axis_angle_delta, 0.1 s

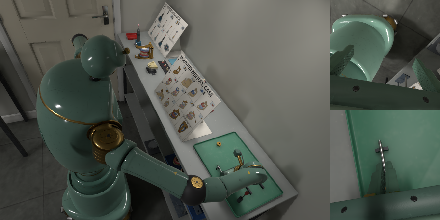R 576 -383 871, -5 45 -89, 100 6 -2, 5. L 113 339 650, -8 -26 -96, 96 24 -15, 110. Base. Camera 59 -647 1744, 33 60 -72, 92 -37 11

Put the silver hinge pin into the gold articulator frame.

right position: 0.0 0.0 0.0; rotation: -0.65 -0.68 0.34 0.1; gripper: 0.0
base: 0.0 0.0 0.0
